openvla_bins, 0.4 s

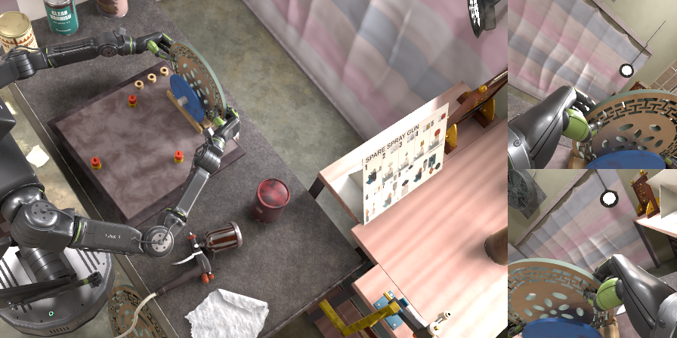R -107 -203 1690, -32 -74 58, 95 -26 19, 8, tips 15 30 125, 21 53 126, 4 54 125, -13 55 122, -28 60 109. L -268 -389 1753, 81 56 16, -48 80 -36, 8, tips 16 -31 124, 27 -53 125, 4 -54 125, -12 -56 122, -28 -56 109. Base. Camera 2452, 17 -44 -88

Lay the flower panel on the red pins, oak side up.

130 123 118 128 128 128 0 128 128 128 128 128 128 128 128 128 128 128 128 127 129 128 130 123 118 128 128 128 0 128 128 128 128 128 128 128 128 128 128 128 128 128 128 128 128 128 128
